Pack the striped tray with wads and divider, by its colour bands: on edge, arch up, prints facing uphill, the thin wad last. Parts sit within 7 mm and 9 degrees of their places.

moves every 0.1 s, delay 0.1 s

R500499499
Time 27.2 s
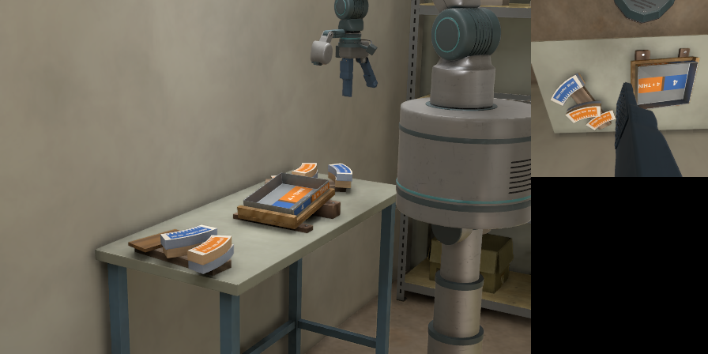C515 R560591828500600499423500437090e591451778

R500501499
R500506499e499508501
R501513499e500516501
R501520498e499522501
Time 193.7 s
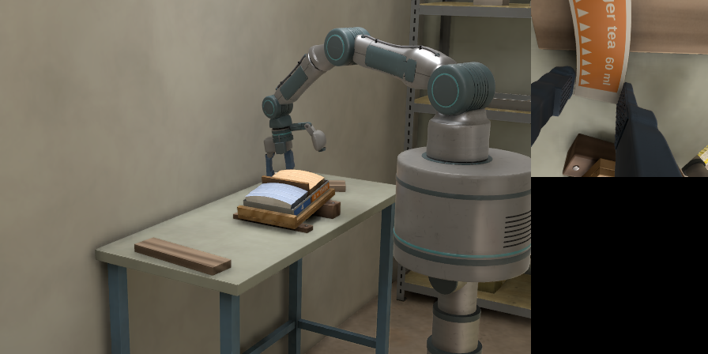C515 R520669867517598495594482471052e559549809

R549492462500505497500
R553497459500505498500
R554500457500506499500
R554503457500506499500
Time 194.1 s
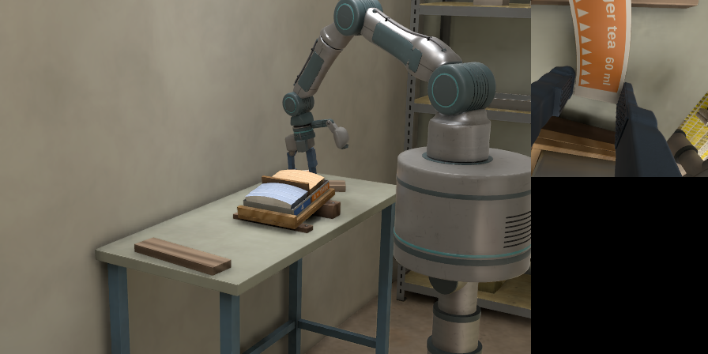C515 R540665853519598495591480464052e565528806

R554506457500507500500
R554508457500508501500
R551511459499508501500
R546515462499508501500
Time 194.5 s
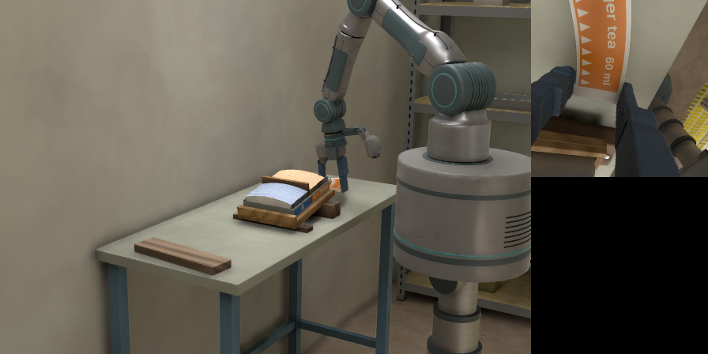C515 R562667835517598494587482455052e574517804

R538519469499508501500
R528521477499507501500
R517518486499505501500
R508512492
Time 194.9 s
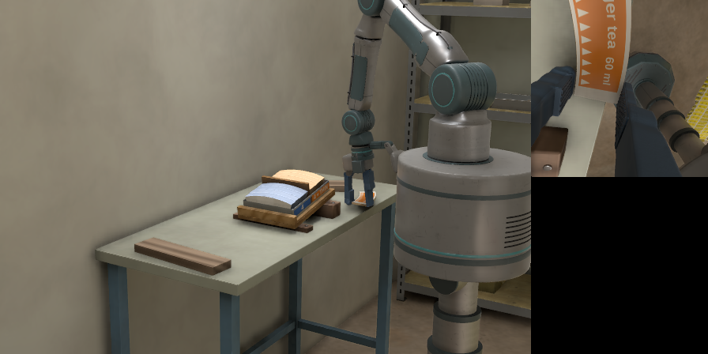C515 R579675822514599491582483446052e580518808

R503506497
hold
hold
hold
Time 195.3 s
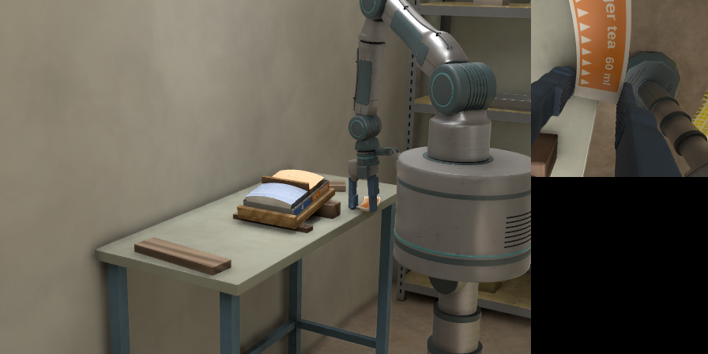C515 R580678821511599492582486444052e581520810

R502503497498500497516
hold
hold
hold
R495504503
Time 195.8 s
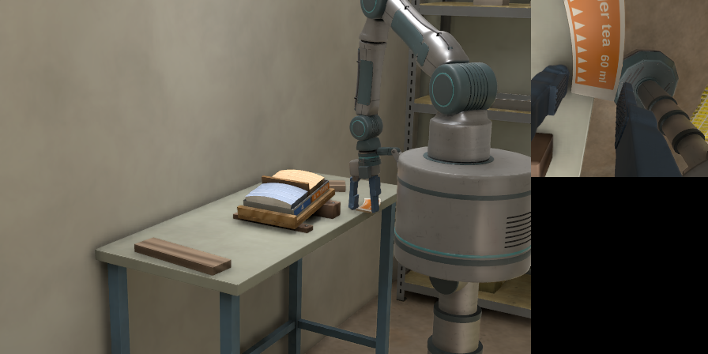C515 R582677819512599491581485444062e582520810

hold
hold
hold
hold
hold
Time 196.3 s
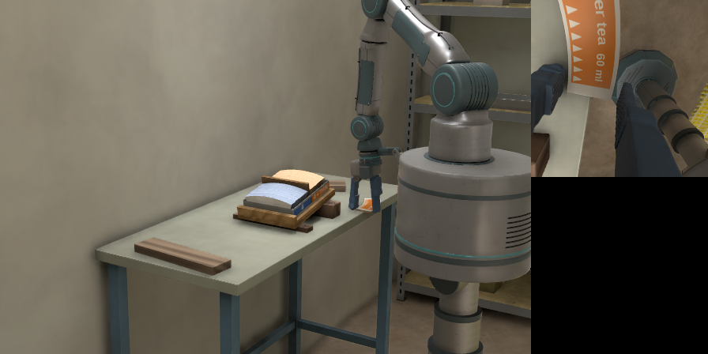C515 R582677819512599491581485443062e581520810

hold
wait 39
R495502503
R495499503
R497495502499501498500
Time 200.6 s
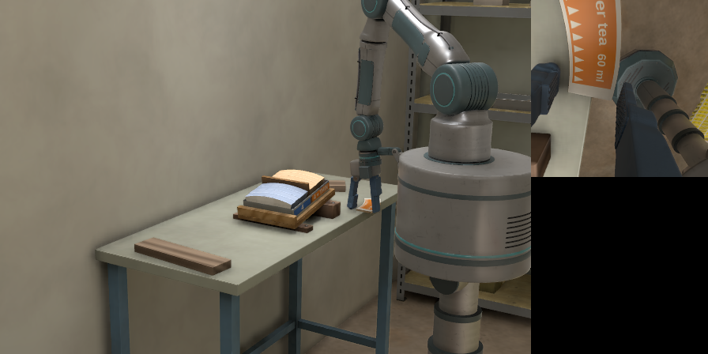C515 R581678820512599491581485443068e581520810

R501490497498506498500
R502484497497514498500
R502476498495523499500
R502473498492533500500
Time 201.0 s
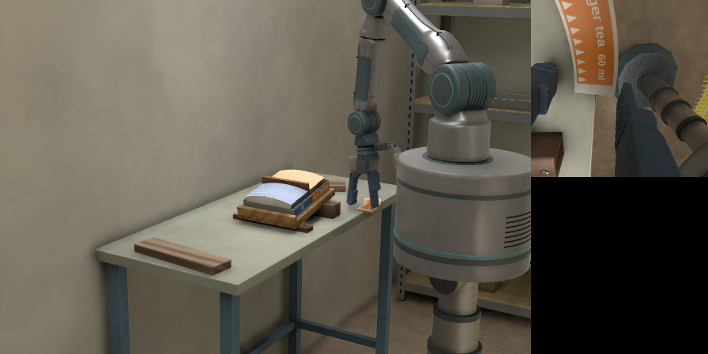C515 R581673820513598486572481433068e582517809

R501477498490541503500
R500483498487546506500
R499486498485547509500
R499488499484547511500
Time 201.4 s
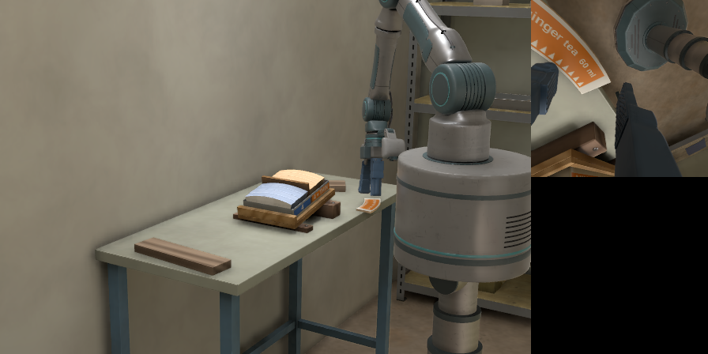C515 R581664819494594468522470407068e593512810

R498491499483546513500
R498493500483545514500
R498495501482545515500
R498497502482545515500
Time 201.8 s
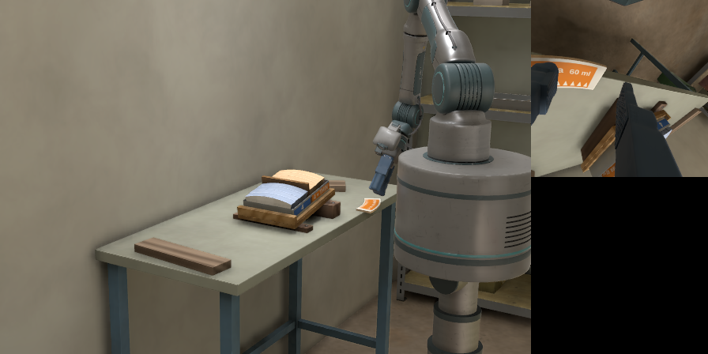C515 R581661820454581463469447421068e611516816

R498499503482545516500
R499501503482545516500
R500504504482545515500
R501507505483545513500
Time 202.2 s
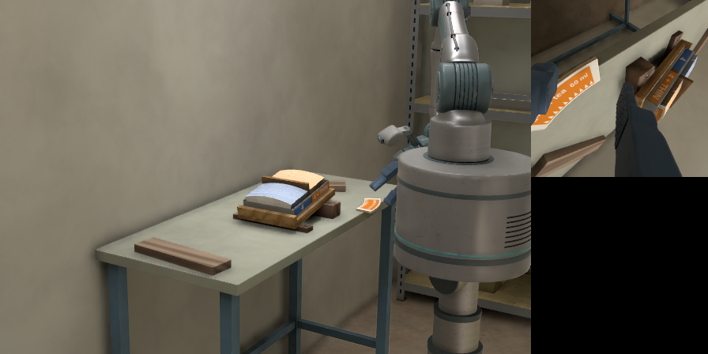C515 R580661822421559487446421469068e629526822

R501510505484545511500
R502511504487540508500
R503509503491530504500
R502506501495518501500
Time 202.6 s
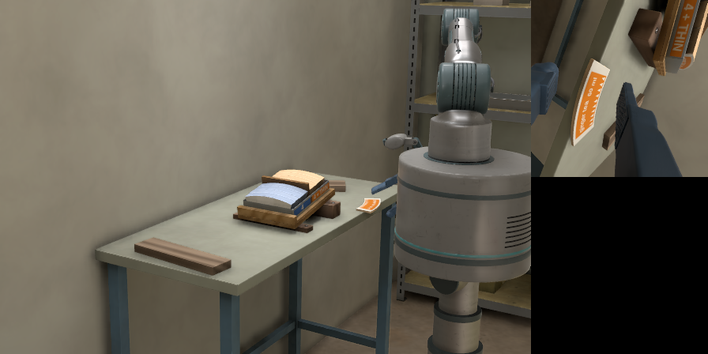C515 R581665824417549526455413519068e639539826

hold
hold
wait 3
R499499499
R498499499
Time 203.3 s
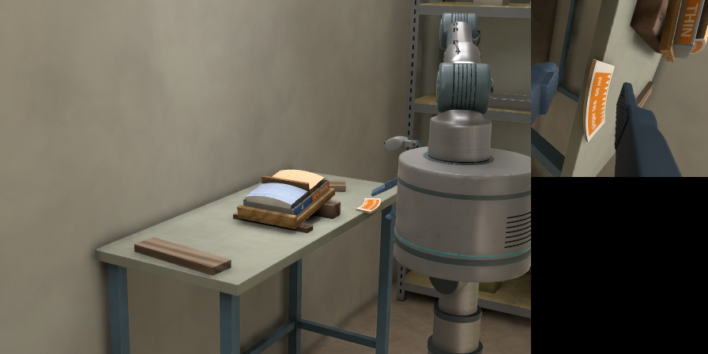C515 R581666825420550533457414526068e638542827

hold
hold
hold
R498500499500500501491
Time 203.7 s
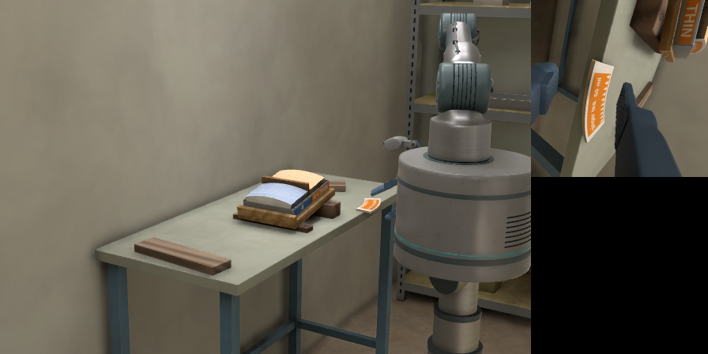C515 R581666825420550533457414526068e637542827

R495502500
R490506501
R486509501
R485509502500501500500
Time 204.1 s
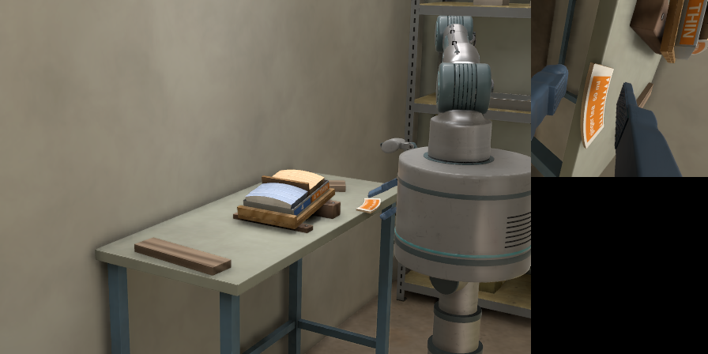C515 R578669825419549532458413526059e635544828

R486507503
R490505502
R494503500
hold
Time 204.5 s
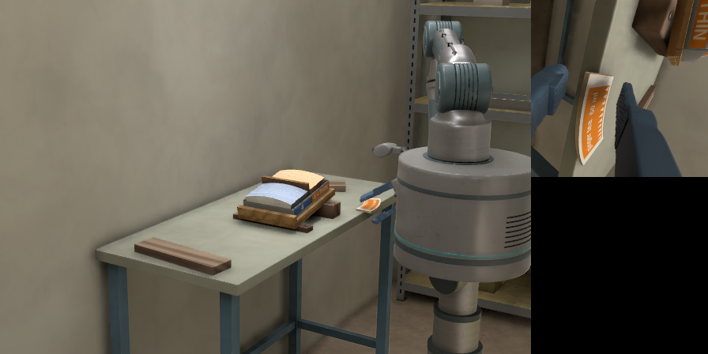C515 R573672827420549533458413527059e628548830

hold
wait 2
R500499500500500500460
R500499499500500500460
R500499499501500500460
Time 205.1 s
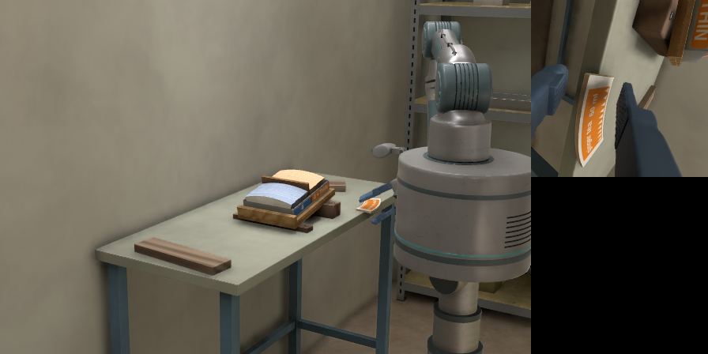C515 R572672827420549533458413527059e627549830

R500499499501500500460
R500499499500500500470
hold
hold
